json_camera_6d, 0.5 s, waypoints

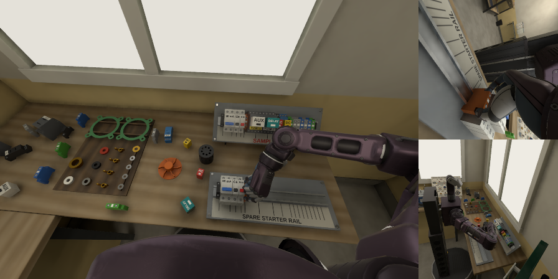R 117 161 473, -50 46 74, -8 82 -56, 24, tips 13 13 104, 13 62 105, 5 38 53, -9 35 47, -18 35 43. Base. Camera 540, 0 -56 -83
{"arm": {"position": [0.117, 0.161, 0.473], "rotation": [0.863, 0.337, 0.378, -0.075, 0.823, -0.562], "gripper": 0.024, "thumb": [0.013, 0.013, 0.104], "index": [0.013, 0.062, 0.105], "middle": [0.005, 0.038, 0.053], "ring": [-0.009, 0.035, 0.047], "little": [-0.018, 0.035, 0.043]}, "base": [0.000, 0.000, 0.000]}

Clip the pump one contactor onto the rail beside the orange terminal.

{"arm": {"position": [0.122, 0.148, 0.461], "rotation": [0.864, 0.352, 0.359, -0.102, 0.822, -0.561], "gripper": 0.053, "thumb": [0.013, -0.006, 0.104], "index": [0.013, 0.084, 0.105], "middle": [0.005, 0.035, 0.059], "ring": [-0.009, 0.035, 0.052], "little": [-0.018, 0.033, 0.047]}, "base": [0.000, 0.000, 0.000]}
